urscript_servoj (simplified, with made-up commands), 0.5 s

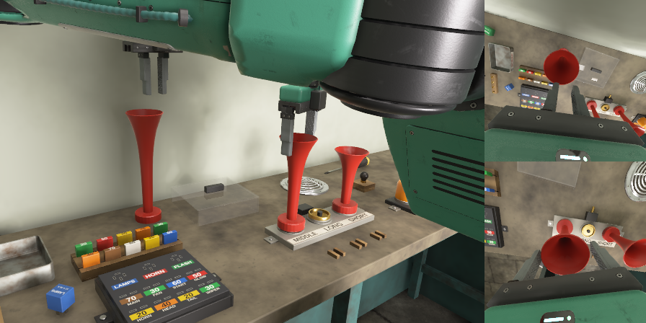R joints 86 25 -87 115 -93 93 -112, 468 -31 208, 0 -1 -100, 37 -93 1, 93. L joints 97 34 -89 82 -85 96 -125, 675 194 304, 1 0 -100, 11 -99 0, 25. Torso joints 688. Base. Camera -103 508 412, 78 -55 -30, -56 -83 4
right: servoj([1.5015, 0.4318, -1.5217, 2.0027, -1.6288, 1.6242, -1.9497])
right: rq_move(40)
left: servoj([1.7005, 0.5920, -1.5465, 1.4340, -1.4822, 1.6720, -2.1882])
left: rq_move(198)
set_torso([0.688])
set_base([0.000, 0.000, 0.0000])

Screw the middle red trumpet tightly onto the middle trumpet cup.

right: servoj([1.5068, 0.4332, -1.5259, 2.0049, -1.6268, 1.6190, -2.3841])
right: rq_move(93)
set_base([0.000, 0.000, -0.0003])
